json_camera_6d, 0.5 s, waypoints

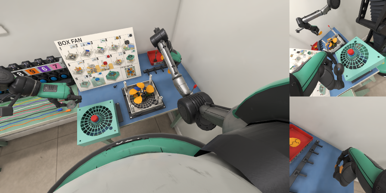R 154 -185 677, -5 50 87, 98 -13 13, 0, tips 18 34 106, 20 54 108, 6 44 63, -11 42 56, -22 41 51. L -335 36 515, 0 51 86, -96 24 -14, 23, tips 16 -21 107, 16 -72 108, 6 -45 63, -10 -43 56, -22 -41 51. Base. Head -15 59. Camera 1421, 0 -50 -86
{"right": {"position": [0.154, -0.185, 0.677], "rotation": [-0.181, -0.857, 0.482, 0.982, -0.134, 0.130], "gripper": 0.000, "thumb": [0.018, 0.034, 0.106], "index": [0.020, 0.054, 0.108], "middle": [0.006, 0.044, 0.063], "ring": [-0.011, 0.042, 0.056], "little": [-0.022, 0.041, 0.051]}, "left": {"position": [-0.335, 0.036, 0.515], "rotation": [0.277, 0.828, -0.487, -0.961, 0.241, -0.137], "gripper": 0.023, "thumb": [0.016, -0.021, 0.107], "index": [0.016, -0.072, 0.108], "middle": [0.006, -0.045, 0.063], "ring": [-0.010, -0.043, 0.056], "little": [-0.022, -0.041, 0.051]}, "base": [0.000, 0.000, 0.000], "head": [-0.262, 1.025]}

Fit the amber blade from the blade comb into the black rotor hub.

{"right": {"position": [0.089, -0.125, 0.642], "rotation": [-0.475, -0.769, 0.428, 0.878, -0.378, 0.295], "gripper": 0.000, "thumb": [0.018, 0.038, 0.104], "index": [0.020, 0.050, 0.105], "middle": [0.007, 0.044, 0.063], "ring": [-0.011, 0.042, 0.056], "little": [-0.021, 0.041, 0.052]}, "left": {"position": [-0.335, 0.037, 0.514], "rotation": [0.277, 0.829, -0.486, -0.961, 0.241, -0.137], "gripper": 0.012, "thumb": [0.016, -0.028, 0.105], "index": [0.018, -0.063, 0.105], "middle": [0.006, -0.045, 0.062], "ring": [-0.010, -0.043, 0.056], "little": [-0.021, -0.041, 0.051]}, "base": [0.000, 0.000, 0.000], "head": [-0.262, 1.025]}
